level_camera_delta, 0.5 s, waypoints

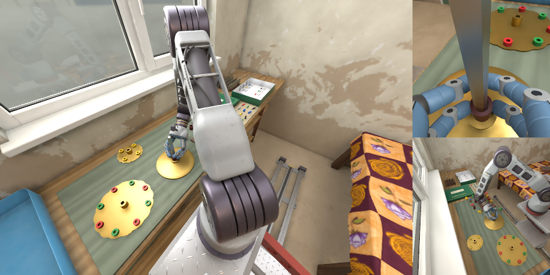R -163 546 417, -23 57 -79, -96 1 29, 6, tips 18 -13 144, 18 9 146, -18 18 146, -18 -19 147. Base. Head -53 45. Camera 623, 0 71 71, 100 0 0

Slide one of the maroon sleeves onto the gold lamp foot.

R500501500500501501494t500511496i500485492m500480491r500521491 B500501500
